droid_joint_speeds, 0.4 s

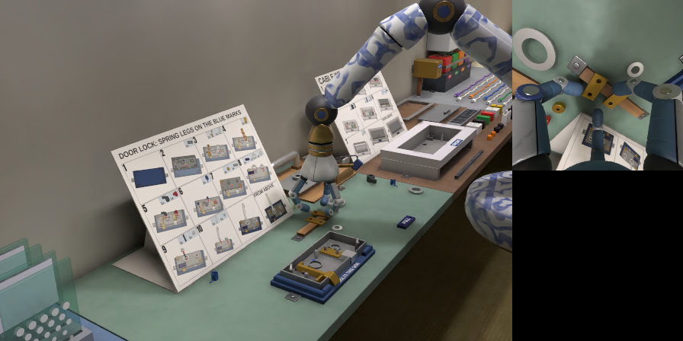R joints -12 47 5 92 -6 42 -71, 553 139 844, 0 0 -100, -2 100 0, 46, tips 0 -31 132, 27 15 133, -27 15 133. Torso joints 549. Base. Camera 143 1299 1426, 42 -83 -36, -90 -44 -2

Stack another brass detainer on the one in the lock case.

[0.00, 0.07, 0.00, -0.01, -0.01, -0.06, 0.01, 0.68, 0.000, 0.000, 0.000, 0.000, 0.000, 0.000, 0.000, 0.000, 0.000, 0.000, 0.000, 0.000, 0.000]
